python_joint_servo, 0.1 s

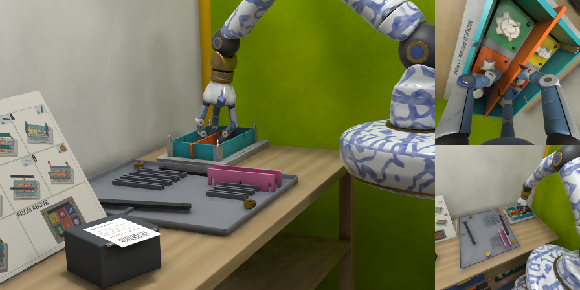R joints 6 46 -3 89 7 36 -12, 612 -72 855, 16 3 -99, 99 -2 16, 33, tips 0 -22 146, 22 13 147, -22 14 146. Torso joints 538. Base. Camera -255 1605 1286, 44 -87 -24, -89 -45 -4
arm.servo_j([0.106, 0.805, -0.048, 1.559, 0.130, 0.632, -0.215])
arm.gripper.move(0.033)
arm.move_thumb(0.000, -0.022, 0.146)
arm.move_index(0.022, 0.013, 0.147)
arm.move_middle(-0.022, 0.014, 0.146)
torso.move(0.538)
base.move(0.000, 0.000, 0.000)

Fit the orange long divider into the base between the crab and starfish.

arm.gripper.move(0.028)
arm.move_thumb(0.000, -0.021, 0.146)
arm.move_index(0.020, 0.011, 0.146)
arm.move_middle(-0.020, 0.011, 0.147)
